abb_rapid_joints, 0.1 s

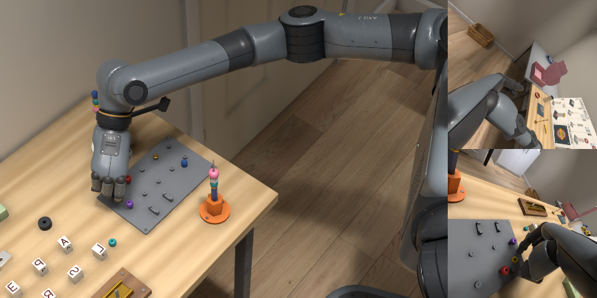R joints 72 22 -59 58 99 -67 -67, 659 47 32, 17 2 -99, -25 97 -3, 9, tips 17 29 124, 25 64 125, 6 44 75, -13 40 67. L joints -33 27 98 137 -97 88 -85, 246 505 342, 95 -18 -27, -7 -92 39, 96, tips 17 13 122, 29 -106 123, 6 -107 125, -18 -107 121. Torso joints 532. Base. Camera 227 724 1099, 19 -60 -77, -95 -30 0
T_ROB_R: MoveAbsJ [72.4,22.3,-59.2,57.9,98.9,-66.6,-67.3], vmax, fine, tool0;
T_ROB_R: g_MoveTo 8.6;
T_ROB_R: Set_thumb [16.9,28.8,123.6];
T_ROB_R: Set_index [25.0,63.8,124.9];
T_ROB_R: Set_middle [5.6,43.9,75.0];
T_ROB_R: Set_ring [-13.1,40.2,67.0];
T_ROB_L: MoveAbsJ [-33.5,27.1,98.1,137.3,-97.1,88.1,-85.0], vmax, fine, tool0;
T_ROB_L: g_MoveTo 96.0;
T_ROB_L: Set_thumb [16.8,12.6,122.0];
T_ROB_L: Set_index [29.1,-106.0,123.5];
T_ROB_L: Set_middle [5.6,-106.9,124.6];
T_ROB_L: Set_ring [-18.0,-107.0,121.0];
Set_torso [531.9];
Set_base [0.0,0.0,0.0];

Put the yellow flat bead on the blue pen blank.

T_ROB_R: MoveAbsJ [71.9,21.6,-59.3,56.9,98.5,-66.1,-68.2], vmax, fine, tool0;
T_ROB_R: g_MoveTo 8.0;
T_ROB_R: Set_thumb [16.9,29.0,123.6];
T_ROB_R: Set_index [25.1,63.3,125.1];
T_ROB_R: Set_middle [5.6,43.7,75.4];
T_ROB_R: Set_ring [-13.1,40.2,67.2];
T_ROB_L: MoveAbsJ [-33.5,27.1,98.0,137.2,-97.2,88.1,-85.1], vmax, fine, tool0;
